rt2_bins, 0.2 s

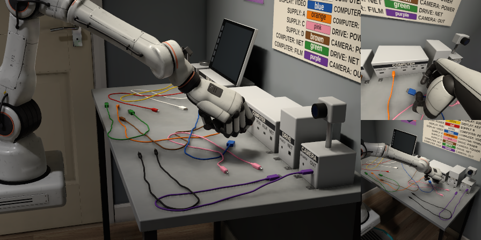R 643 -221 851, 23 35 -91, 83 -56 0, 14, tips 24 42 155, 25 92 156, 9 62 105, -14 57 94, -30 55 84. Base. Camera 186 -1503 1327, 23 92 -31, 97 -24 -1

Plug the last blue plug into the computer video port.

0 129 129 127 127 128 126 229 128 128 128 128 128 128 128 128 128 128 128 128 128 128 128 128 128 128
